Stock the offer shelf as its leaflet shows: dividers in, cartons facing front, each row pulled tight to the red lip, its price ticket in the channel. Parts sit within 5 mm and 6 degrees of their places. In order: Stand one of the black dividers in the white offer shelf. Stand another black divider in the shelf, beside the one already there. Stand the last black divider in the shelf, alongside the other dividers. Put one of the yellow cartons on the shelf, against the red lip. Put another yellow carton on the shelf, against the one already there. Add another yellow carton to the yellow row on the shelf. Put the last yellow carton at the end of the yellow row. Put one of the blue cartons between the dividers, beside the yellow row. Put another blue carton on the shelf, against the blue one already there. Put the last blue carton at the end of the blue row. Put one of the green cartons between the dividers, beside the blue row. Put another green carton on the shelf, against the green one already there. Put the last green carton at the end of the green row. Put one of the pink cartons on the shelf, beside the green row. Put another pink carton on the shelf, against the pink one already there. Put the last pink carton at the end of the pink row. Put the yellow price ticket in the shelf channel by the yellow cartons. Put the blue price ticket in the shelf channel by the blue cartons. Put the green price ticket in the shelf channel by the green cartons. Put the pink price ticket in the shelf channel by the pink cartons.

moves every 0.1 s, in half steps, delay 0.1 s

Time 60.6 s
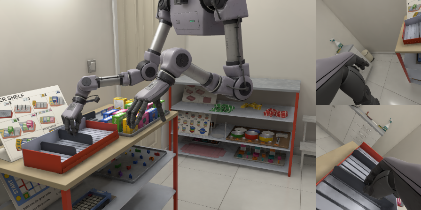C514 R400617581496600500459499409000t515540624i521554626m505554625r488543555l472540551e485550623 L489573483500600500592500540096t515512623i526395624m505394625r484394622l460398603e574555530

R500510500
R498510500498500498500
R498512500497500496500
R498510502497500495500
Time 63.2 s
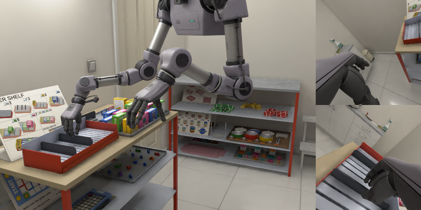C514 R400615582500600498459498409016t515531625i522563625m505562625r489540566l473537559e484550624 L489573483500600500592500540096t515512623i526395624m505394625r484394622l460398603e574555530

R496456531500512500500
R493466567500526500500
R489482594500536500500
R487492605500542500500
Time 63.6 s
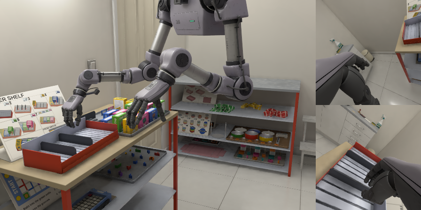C514 R399608591500600498447498415016t515531625i522563625m505562625r489540566l473537559e487551630 L489573483500600500592500540096t515512623i526395624m505394625r484394622l460398603e575555530

R487498605500544500500
R489500604502542500500
R488500607502542500500
R487500605500542500500
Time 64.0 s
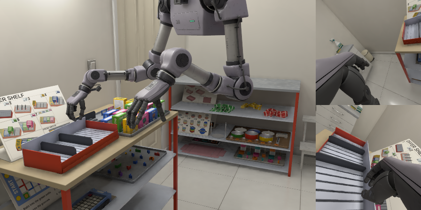C514 R396607614500600499423499436016t515531625i522563625m505562625r489540566l473537559e492552646 L489573483500600500592500540096t515512623i526395624m505394625r484394622l460398603e575555530

R489500604500544500500
R489502604502544500500
R487502605502542500500
R487500605500542500500
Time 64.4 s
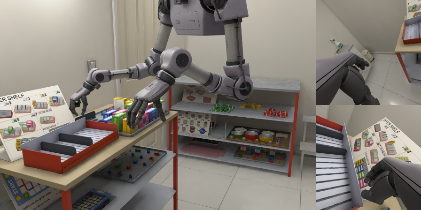C514 R393608636500600499407500464016t515531625i522563625m505562625r489540566l473537559e494549660 L489573483500600500592500540096t515512623i526395624m505394625r484394622l460398603e575555530

R489500604500542500500
R488500607502544502500
R487500605502544502500
R489500604502544500500
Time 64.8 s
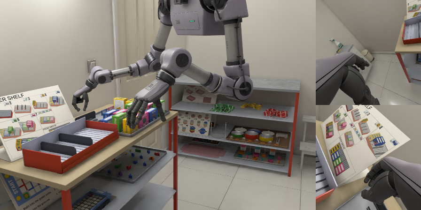C514 R390607659500600499400499495016t515531625i522563625m505562625r489540566l473537559e494544671 L489573483500600500592500540096t515512623i526395624m505394625r484394622l460398603e575555530

R489500604500542500500
R488502607500544500500
R487512605502542500500
R487526595502538500500
